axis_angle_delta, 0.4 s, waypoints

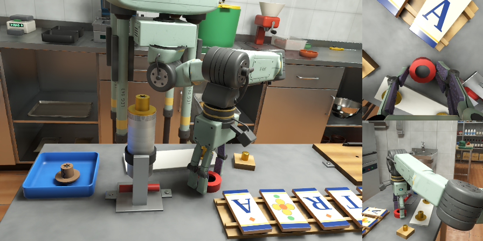R 719 -38 23, 0 0 -100, 49 -87 0, 64. Camera 1185 -294 386, -85 33 -41, 32 94 9

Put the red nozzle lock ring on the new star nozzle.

position: 0.0 0.0 0.0; gripper: 4.6
